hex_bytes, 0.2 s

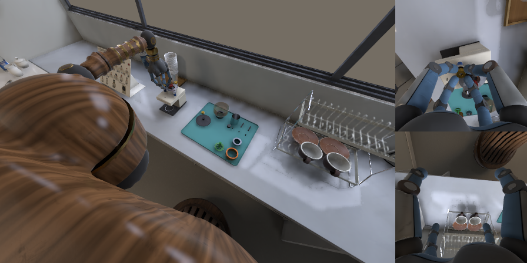R 574 353 -71, 0 100 0, -30 0 95, 195, tips 0 -110 179, 109 0 179, 0 109 179, -109 0 179. L -244 583 816, 9 100 0, 0 0 100, 25, tips 0 22 177, 22 -1 178, 0 -23 179, -22 0 178. Base. Camera 1655, 0 82 57, 100 0 0

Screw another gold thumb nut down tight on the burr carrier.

8008008008008008000008008008008008008008008008008008008007FB8037D98037FA373E03800800800800800800800800800800800800800800800
